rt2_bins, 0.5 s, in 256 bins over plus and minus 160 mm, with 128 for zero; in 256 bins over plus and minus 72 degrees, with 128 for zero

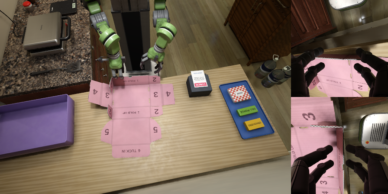R 447 -64 105, 10 -1 -100, -100 0 -10, 25, tips 18 -21 147, 18 20 146, -18 21 147, -18 -21 147. L 412 116 109, 7 -35 -94, 20 92 -33, 65, tips 19 41 147, 18 -40 146, -18 -40 147, -18 41 146. Base. Camera 987 109 897, -43 -3 -90, 3 100 -4

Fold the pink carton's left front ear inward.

0 128 127 94 128 128 129 203 128 128 128 128 128 128 128 128 128 128 128 128 125 132 129 124 131 141 122 128 128 128 128 128 128 128 128 128 128 128 128 128 128 128
